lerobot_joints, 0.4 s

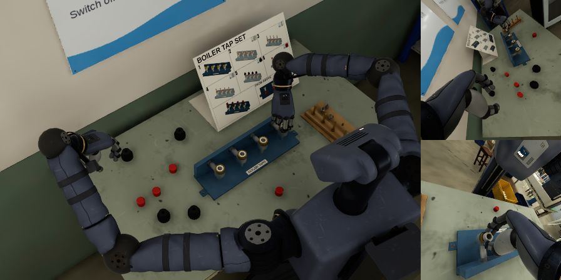R joints 104 26 -116 76 -39 91 62, 493 -135 912, 0 0 -100, -92 39 0, 15, tips 15 31 124, 24 61 126, 6 62 125, -11 43 56, -22 42 51. L joints 75 68 -33 71 104 -110 -53, 480 481 1093, 1 0 -100, -44 90 0, 35, tips 15 -22 124, 24 -72 125, 6 -72 126, -10 -40 66, -21 -39 59. Torso joints 622. Base. Camera -253 512 2139, 53 -25 -81, -43 -90 0
{"right_j1.pos": 103.5, "right_j2.pos": 26.5, "right_j3.pos": -116.1, "right_j4.pos": 75.7, "right_j5.pos": -39.2, "right_j6.pos": 90.9, "right_j7.pos": 62.3, "right_grip.pos": 16, "right_thumb_x.pos": 15.4, "right_thumb_y.pos": 30.9, "right_thumb_z.pos": 124.0, "right_index_x.pos": 24.0, "right_index_y.pos": 61.0, "right_index_z.pos": 125.5, "right_middle_x.pos": 6.1, "right_middle_y.pos": 61.7, "right_middle_z.pos": 124.8, "right_ring_x.pos": -10.5, "right_ring_y.pos": 42.6, "right_ring_z.pos": 55.8, "right_little_x.pos": -22.2, "right_little_y.pos": 41.8, "right_little_z.pos": 50.6, "left_j1.pos": 75.1, "left_j2.pos": 68.3, "left_j3.pos": -33.0, "left_j4.pos": 71.1, "left_j5.pos": 104.3, "left_j6.pos": -109.7, "left_j7.pos": -53.3, "left_grip.pos": 36, "left_thumb_x.pos": 14.5, "left_thumb_y.pos": -21.9, "left_thumb_z.pos": 124.3, "left_index_x.pos": 23.6, "left_index_y.pos": -71.5, "left_index_z.pos": 125.4, "left_middle_x.pos": 6.3, "left_middle_y.pos": -71.9, "left_middle_z.pos": 125.7, "left_ring_x.pos": -9.8, "left_ring_y.pos": -39.9, "left_ring_z.pos": 65.7, "left_little_x.pos": -21.4, "left_little_y.pos": -38.8, "left_little_z.pos": 59.4, "t1.pos": 622.2, "forward.pos": 0.0, "left.pos": 0.0, "turn_left.pos": 0.0}

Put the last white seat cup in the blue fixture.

{"right_j1.pos": 103.5, "right_j2.pos": 26.4, "right_j3.pos": -116.1, "right_j4.pos": 75.6, "right_j5.pos": -39.2, "right_j6.pos": 90.8, "right_j7.pos": 62.3, "right_grip.pos": 15, "right_thumb_x.pos": 15.3, "right_thumb_y.pos": 29.9, "right_thumb_z.pos": 124.0, "right_index_x.pos": 24.0, "right_index_y.pos": 62.0, "right_index_z.pos": 125.5, "right_middle_x.pos": 6.1, "right_middle_y.pos": 62.8, "right_middle_z.pos": 124.8, "right_ring_x.pos": -10.7, "right_ring_y.pos": 42.8, "right_ring_z.pos": 55.6, "right_little_x.pos": -21.7, "right_little_y.pos": 41.8, "right_little_z.pos": 50.5, "left_j1.pos": 75.1, "left_j2.pos": 68.3, "left_j3.pos": -33.0, "left_j4.pos": 71.0, "left_j5.pos": 104.3, "left_j6.pos": -109.7, "left_j7.pos": -53.3, "left_grip.pos": 36, "left_thumb_x.pos": 14.7, "left_thumb_y.pos": -21.6, "left_thumb_z.pos": 124.3, "left_index_x.pos": 23.6, "left_index_y.pos": -71.9, "left_index_z.pos": 125.4, "left_middle_x.pos": 6.3, "left_middle_y.pos": -72.0, "left_middle_z.pos": 125.6, "left_ring_x.pos": -9.9, "left_ring_y.pos": -39.8, "left_ring_z.pos": 65.1, "left_little_x.pos": -21.2, "left_little_y.pos": -38.9, "left_little_z.pos": 59.5, "t1.pos": 622.1, "forward.pos": 0.0, "left.pos": 0.0, "turn_left.pos": 0.0}
